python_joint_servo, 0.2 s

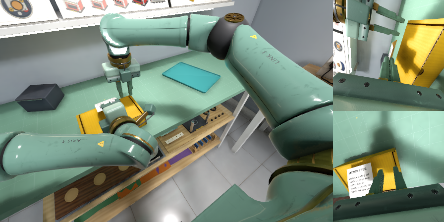R joints 113 24 -100 75 132 -98 81, 601 -120 118, 6 8 -100, -1 -100 -8, 25. L joints 97 0 -104 111 68 -147 77, 526 -46 141, 98 7 -21, -21 -1 -98, 0. Torso joints 251. Base. Head -32 46. Camera 173 -42 436, 59 -36 -72, -52 -85 0
right.servo_j([1.974, 0.414, -1.748, 1.317, 2.305, -1.716, 1.422])
right.gripper.move(0.025)
left.servo_j([1.689, -0.003, -1.812, 1.929, 1.193, -2.570, 1.341])
left.gripper.move(0.000)
torso.move(0.251)
base.move(0.000, 0.000, 0.000)
head.move(-0.551, 0.800)

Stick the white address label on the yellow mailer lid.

left.servo_j([1.674, -0.003, -1.828, 1.926, 1.176, -2.567, 1.350])
